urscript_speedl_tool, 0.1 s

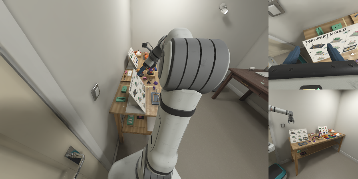R 43 295 568, -57 81 18, 33 2 94, 76. Base. Camera 715, 0 63 78, 100 0 0

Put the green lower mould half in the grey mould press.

speedl(in_tool([0.126, 0.043, 0.139, 0.61, -0.39, -0.98]), a=5)
rq_move(79)
set_base([0.000, 0.000, 0.00])
